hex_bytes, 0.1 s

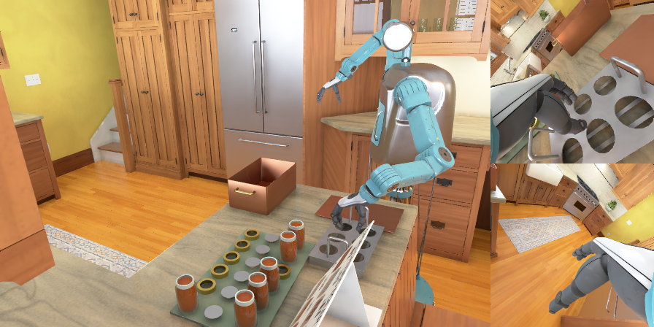R 464 442 2098, 0 100 0, -98 0 22, 96, tips 15 -12 123, 21 106 124, 4 106 125. L 314 645 1062, 0 100 0, 85 0 -52, 45, tips 15 -17 124, 24 -77 125, 7 -77 125. Base. Camera 735, -2 36 93, 100 5 0

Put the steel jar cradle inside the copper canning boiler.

8008008008008008000008008008008008008008008008007FE7FE8AC80080080088C800800800800800800800800800800800800
